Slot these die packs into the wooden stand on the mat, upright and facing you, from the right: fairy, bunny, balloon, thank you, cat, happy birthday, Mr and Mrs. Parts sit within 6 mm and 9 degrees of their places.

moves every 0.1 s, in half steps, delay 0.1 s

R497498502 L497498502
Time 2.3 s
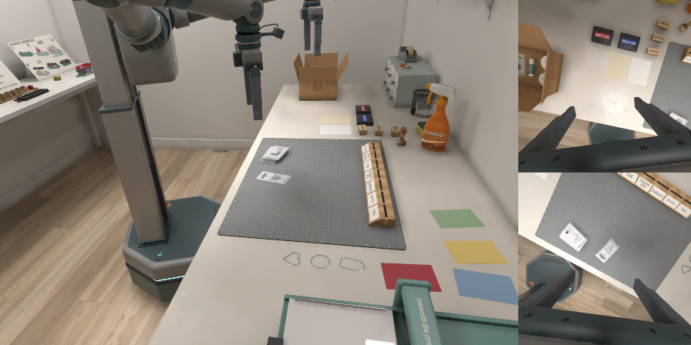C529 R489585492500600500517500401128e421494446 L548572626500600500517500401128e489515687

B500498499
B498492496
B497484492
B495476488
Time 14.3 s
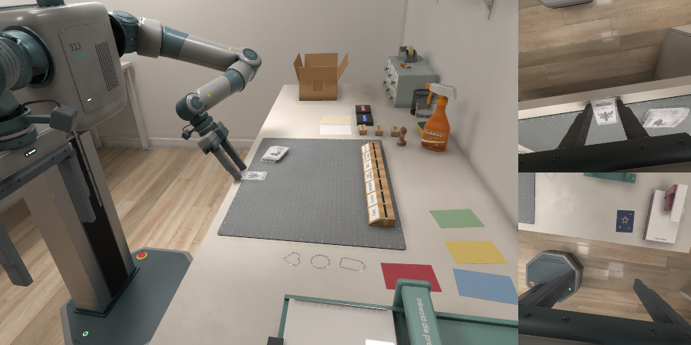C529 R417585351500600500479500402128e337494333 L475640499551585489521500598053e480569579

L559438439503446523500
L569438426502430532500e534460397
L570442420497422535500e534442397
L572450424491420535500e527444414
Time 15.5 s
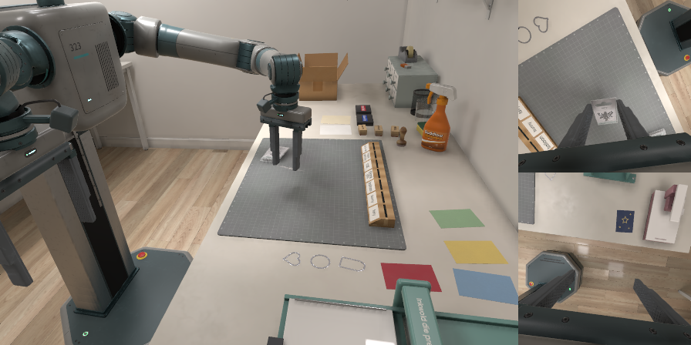C529 R417585351500600500479500402128e337494333 L511617464496600501412496548053e489557545

L581480457462414507500
L582484459461414502500
L583482461459412496500
L579486461461412492500
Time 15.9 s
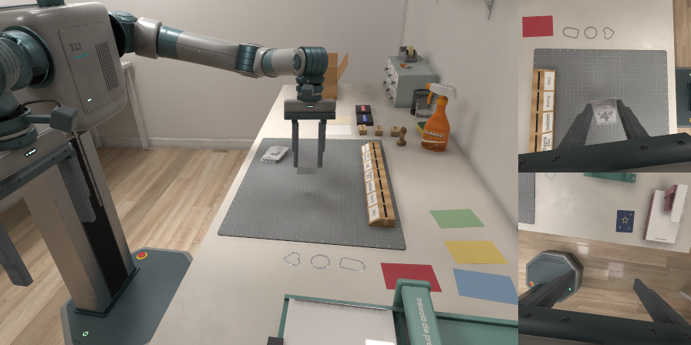C529 R417585351500600500479500402128e337494333 L525614456496597476400495499053e488560546

L577486463462414487500
L576488464465416481500
L576488464467416477500
L575490459469414473500
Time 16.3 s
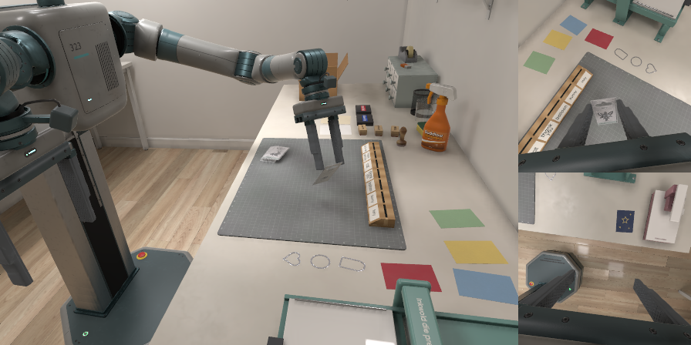C529 R417585351500600500479500402128e337494333 L539611449518589459414494449053e486567549

L577492455471414469500
L583494451476414466500
L589496448480416465500
L590502450487432467500
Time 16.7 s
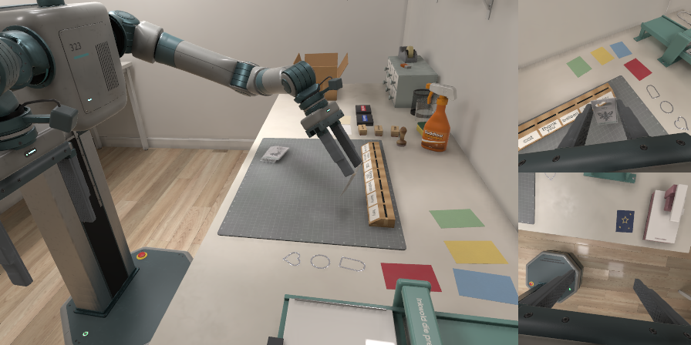C529 R417585351500600500479500402128e337494333 L554611441552577463450493414053e482574541

L586506454492450473500
L571508468496472482500
L551506481
L528504494
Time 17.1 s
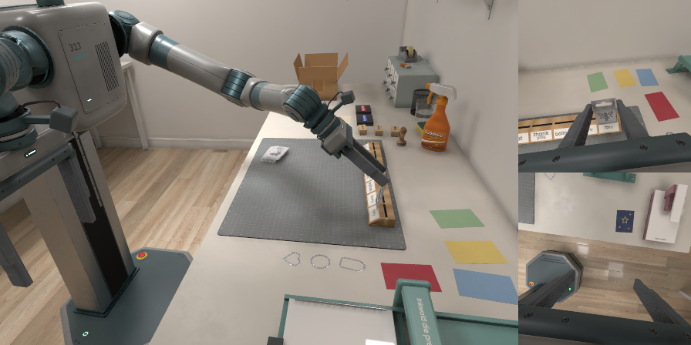C529 R417585351500600500479500402128e337494333 L569612432572567480480492402053e478575520

hold
hold
hold
hold
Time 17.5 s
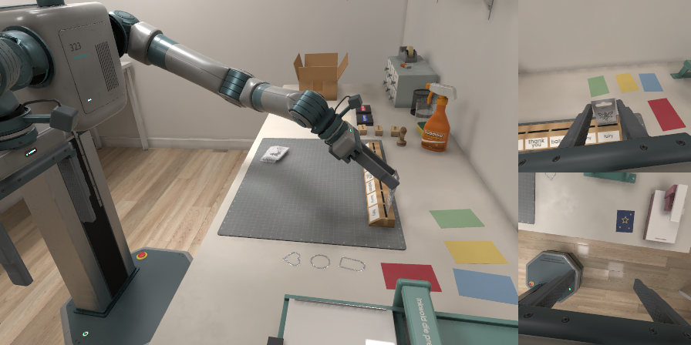C529 R417585351500600500479500402128e337494333 L573613431574565481482492402053e478573516

hold
L498500501
L498504501
L497508502
L496510505
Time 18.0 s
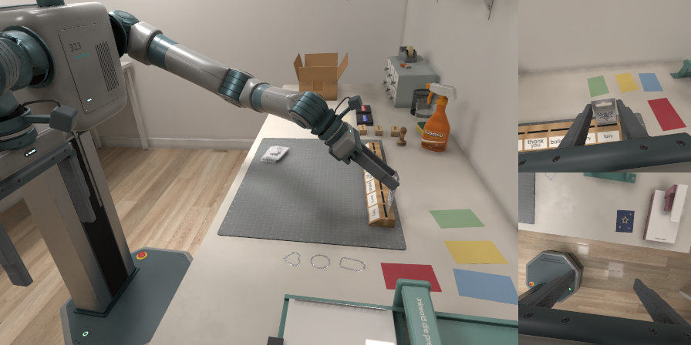C529 R417585351500600500479500402128e337494333 L573614431574565481481493402053e477574516

L496510505502498499500
L495510504
L494510499504500499500
L494512499506502498500
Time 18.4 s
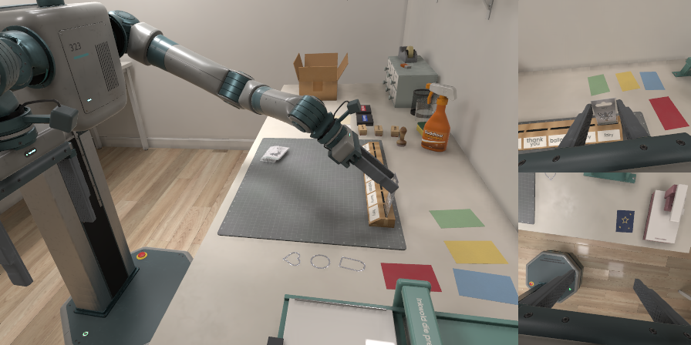C529 R417585351500600500479500402128e337494333 L572616431574565482482493402053e477575516

L495510496507502499500
L495510496506502498500
L496508498504500499500
L496506501504500499500
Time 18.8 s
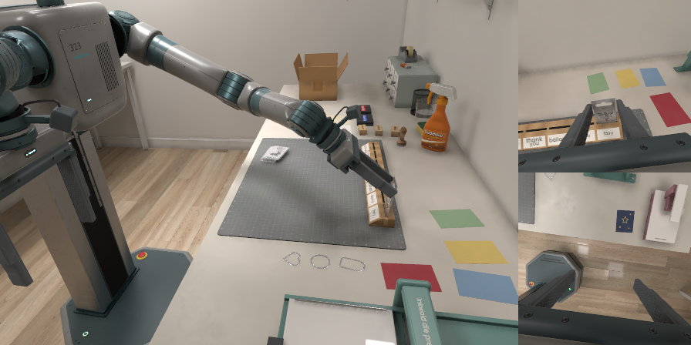C529 R417585351500600500479500402128e337494333 L572618430574565484481498402053e476575514

L497502502
hold
hold
L498498504500500500510
L497498502500500500506
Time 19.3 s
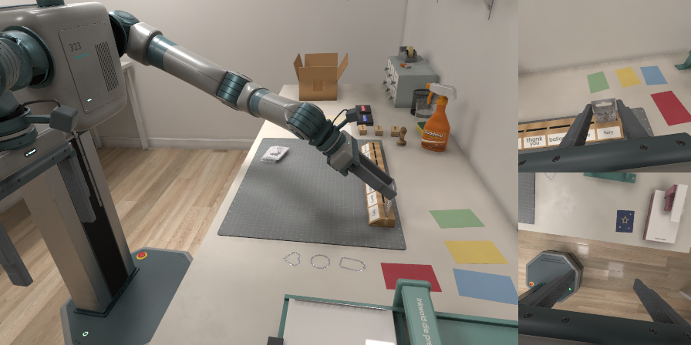C529 R417585351500600500479500402128e337494333 L572619430575565485481499402053e476575513

hold
hold
hold
hold
L475492517
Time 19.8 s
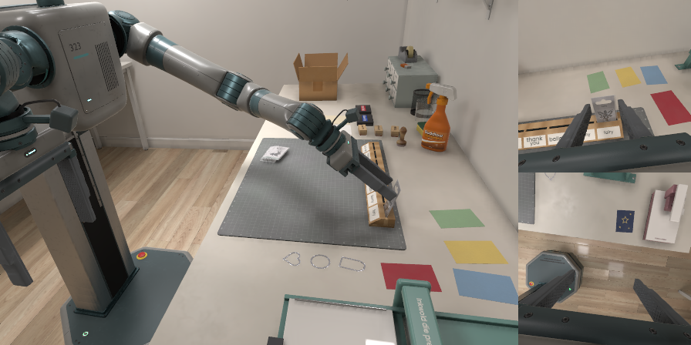C529 R417585351500600500479500402128e337494333 L571619430575565485481499402059e476575513

L449488535497498502500e506528556
L422490569491490512500e508540588
L406492598485480527469e505542598
L401496620479468542500e499542597
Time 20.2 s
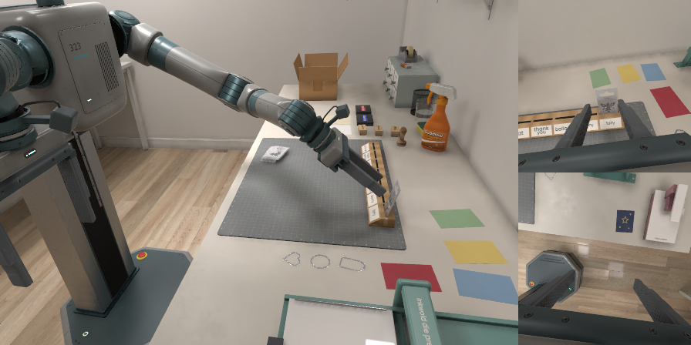C529 R417585351500600501479500402128e337494333 L564618435573566485483497402059e476579521

L404498630474460551500e496538589
L409502631473456556500e491534580
L417506631471454561500e488532575
L421508630471452563500e482530572
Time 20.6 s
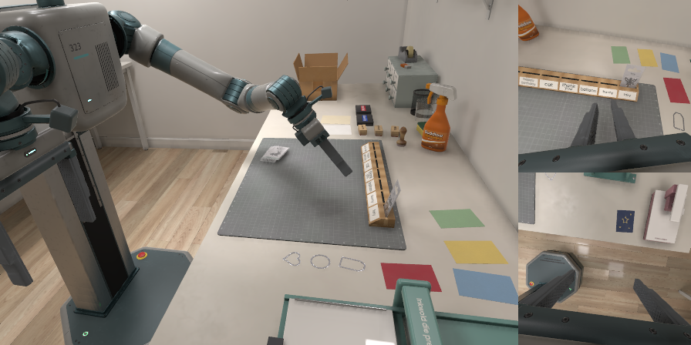C529 R417585351500600500479500402128e337494333 L546618459553584488511479403028e475588542

L424510630469450565500
L428512629469450565500e481524583
L430512628468452563500e487508607
L433512628468452563500e490486637
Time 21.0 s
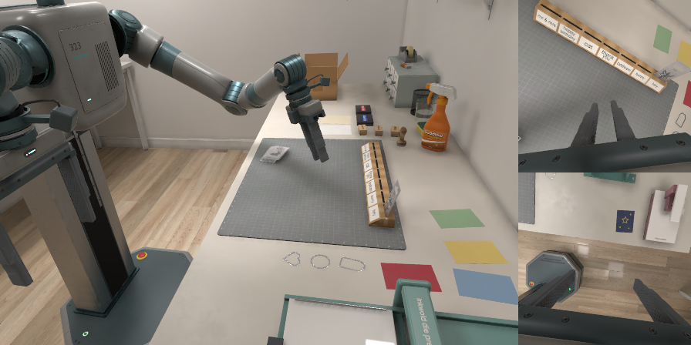C529 R417585351500600500479500402128e337494333 L535620478527595483543473414028e472593553

L433512628468452563500e485474653
L434516630469454562500e472472659
L432518631470456559500e453486648
L433522633472458555500e435504632
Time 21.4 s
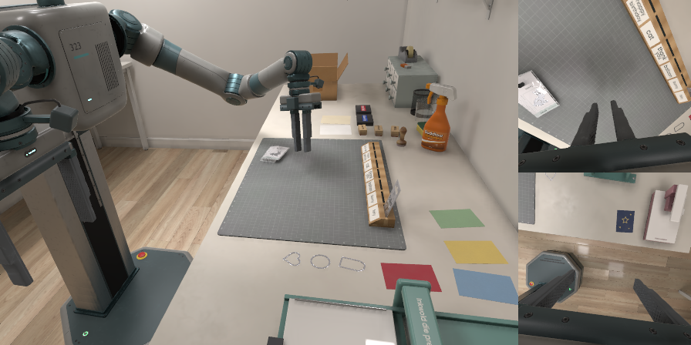C529 R417585351500600500479500402128e337494333 L523623500498595469574480435028e469590578

L435526632475462550500
L441532622481472538500
L448534606487482525500
L462534578
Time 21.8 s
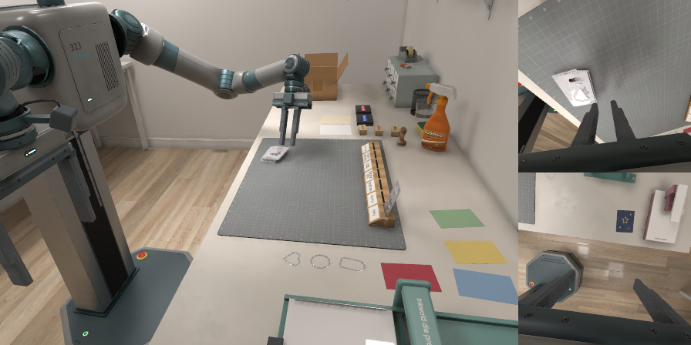C529 R417585351500600500479500402128e337494333 L511628525480585451591497458028e453592604

L477530548498496507500
L488520524
hold
hold
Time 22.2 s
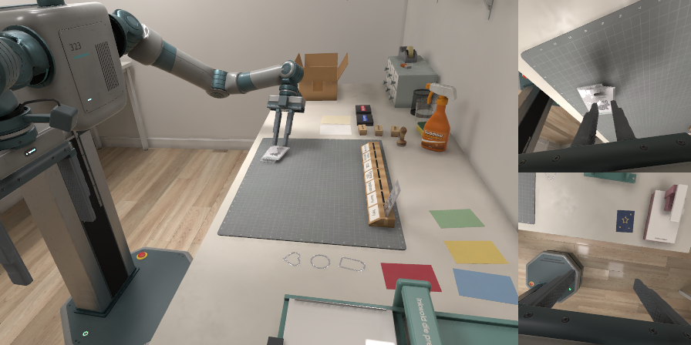C529 R417585351500600500479500402128e337494333 L507633533478583449592500460028e449593608

L498500501
hold
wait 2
L499510498499506498500
L499518498499512498500
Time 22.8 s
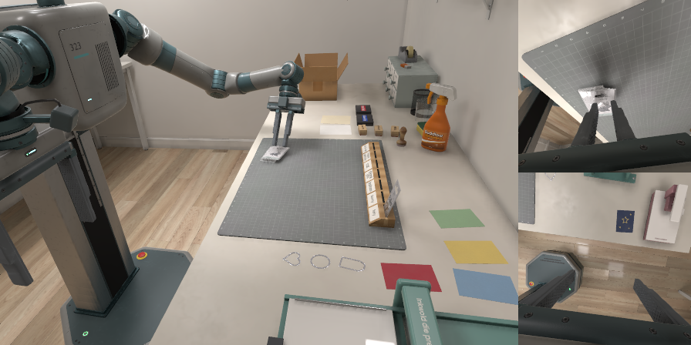C529 R417585351500600500479500402128e337494333 L507634534477583449592500460028e449593608

L501518504500512500500
L504510512
L509504518
L509502521
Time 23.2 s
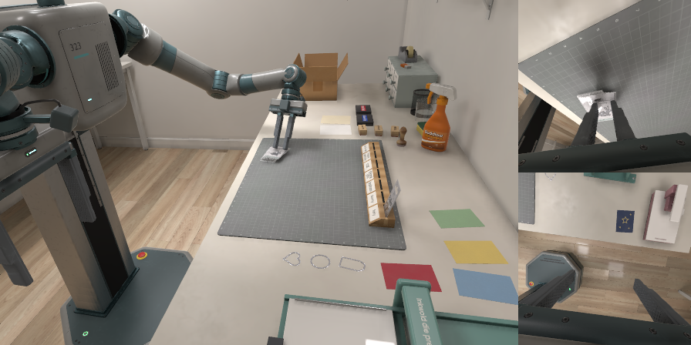C529 R417585351500600500479500402128e337494333 L508637534474583450589500455028e450593606

L509500521
L509500521
L509500521
L509500521
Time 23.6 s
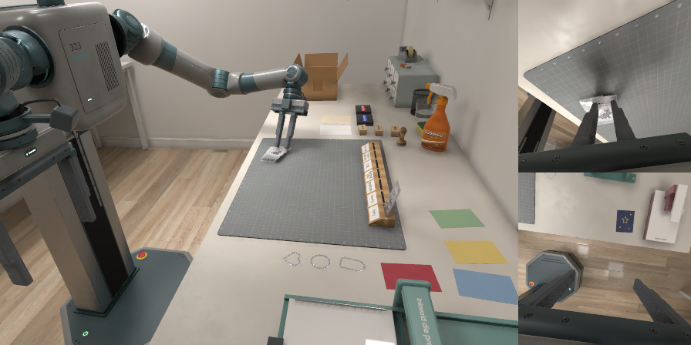C529 R417585351500600500479500402128e337494333 L510637538474583450589500455028e450592607

L505492516
L504484512500500500536
L504482512
L504488512
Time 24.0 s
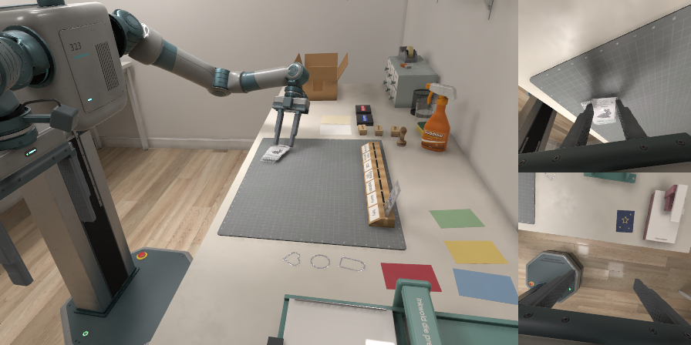C529 R417585351500600500479500402128e337494333 L511636540474583450589500455062e451591608

L503494510
hold
hold
hold
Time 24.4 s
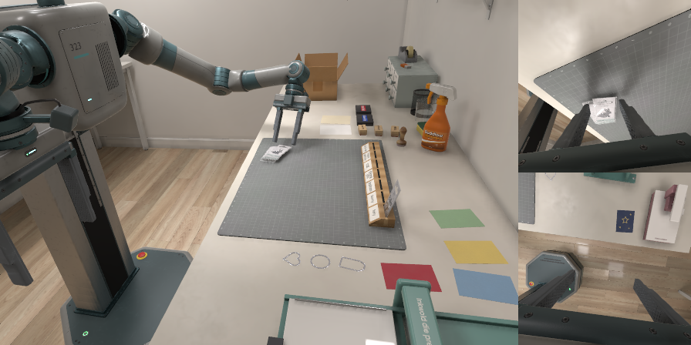C529 R417585351500600500479500402128e337494333 L512635542474583450589501455064e451590608

L499500498496510501500
L500502497492518503500
L500510497494516502500
L500518500
L498516501
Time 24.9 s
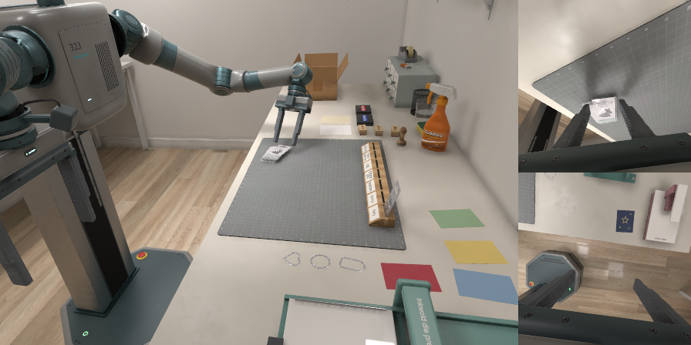C529 R417585351500600500479500402128e337494333 L512636542469581450586500448064e453590606

hold
L498502501500500500500
L498500501500500500496
hold
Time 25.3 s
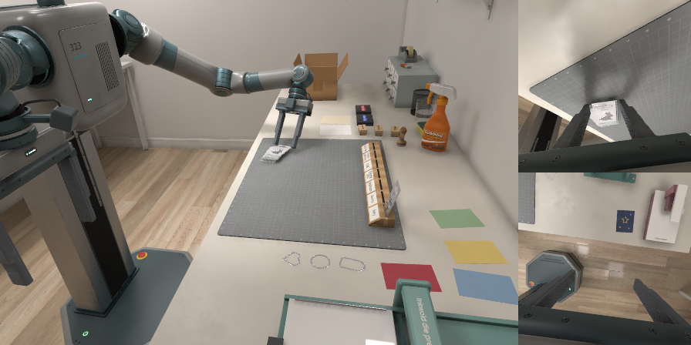C529 R417585351500600500479500402128e337494333 L512638542469581450585500447064e453591605

hold
L498498501500500500489
hold
hold
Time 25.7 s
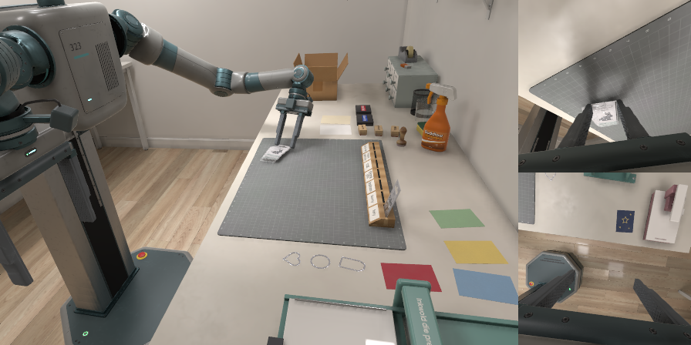C529 R417585351500600500479500402128e337494333 L512638542469581450585500447053e453591605

hold
L498498501500500500494
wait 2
L506476488500502497500
L518454471504506492500
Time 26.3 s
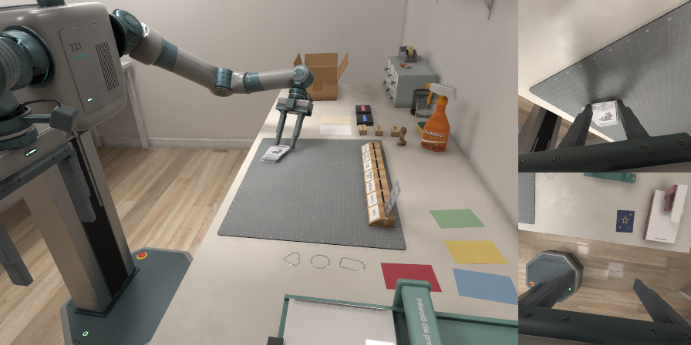C529 R417585351500600500479500402128e337494333 L512637541469581450585500447053e454590605

L539432437508514478500e552462469
L557426407514524466500e572450452
L570426385518530455500e582448429
L575434375518534448500
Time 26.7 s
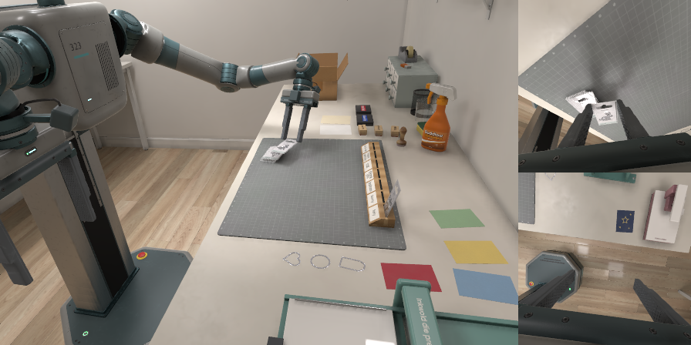C529 R417585351500600500479500402128e337494333 L521626527478589460577491437053e465583597

L577440371521538443500
L577446371523540439500
L576450367525542435500
L576454367524544433500
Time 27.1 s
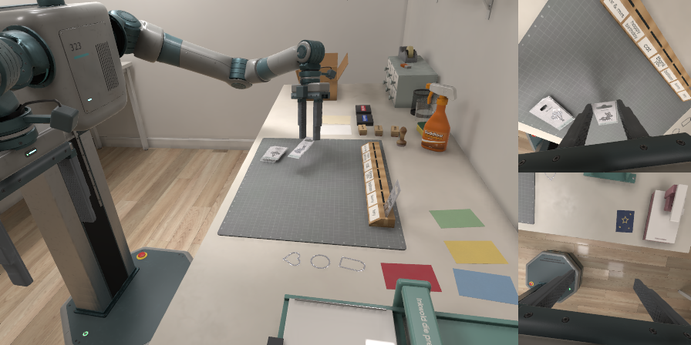C529 R417585351500600500479500402128e337494333 L533617507499596474557479421053e474578584

L575460365526546432500
L577464364524546430500
L578470363524546430500
L581476363526546432500
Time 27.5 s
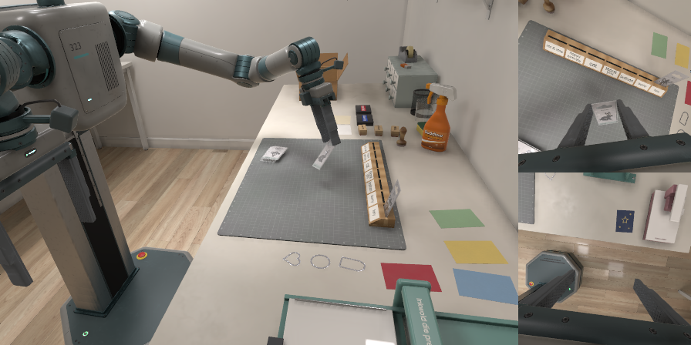C529 R417585351500600500479500402128e337494333 L549610480537592485518477404053e483571561

L586484362525544435500
L591492366523540439500
L595502381516532449500
L595510401512524463500
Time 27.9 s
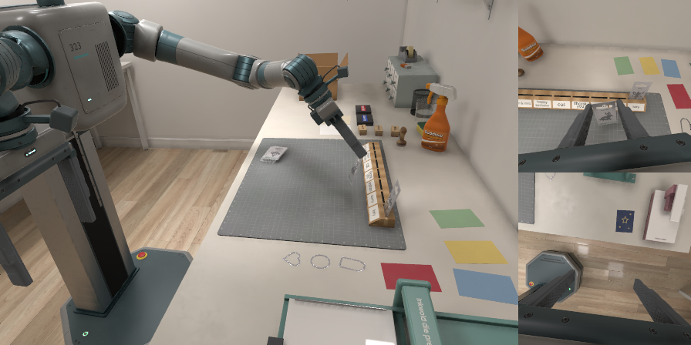C529 R417585351500600500479500402128e337494333 L562608459561578485491489401053e485569547

L578516434507514477500
L559516465
L531510488
L513506500
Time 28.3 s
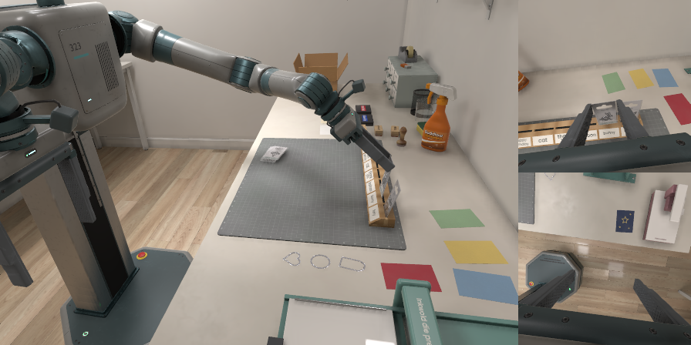C529 R417585351500600500479500402128e337494333 L576610446570570483481495402053e484567532

hold
hold
hold
hold
hold
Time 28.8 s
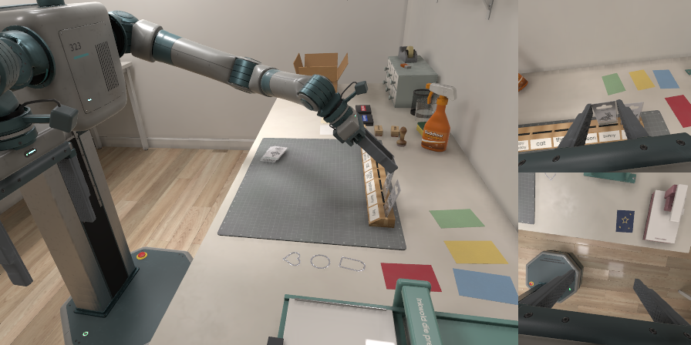C529 R417585351500600500479500402128e337494333 L577611446570569483481495402053e484567530

L498500504
L497504502
L497508502498502501500
L496512505
L498512507
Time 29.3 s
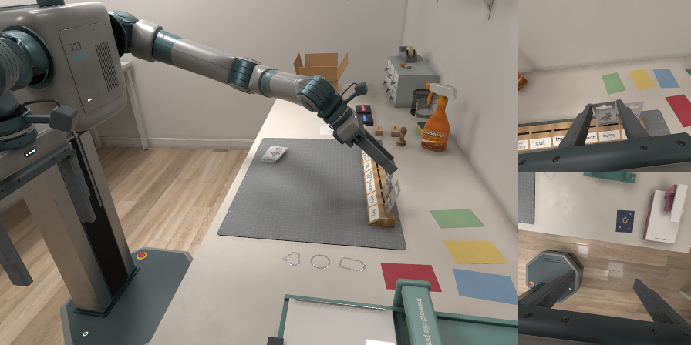C529 R417585351500600500479500402128e337494333 L576612446570570483481495402053e484568530

L495510504502500499500
L496508501503500498500
L495510496506500498500
L495510496506502498500
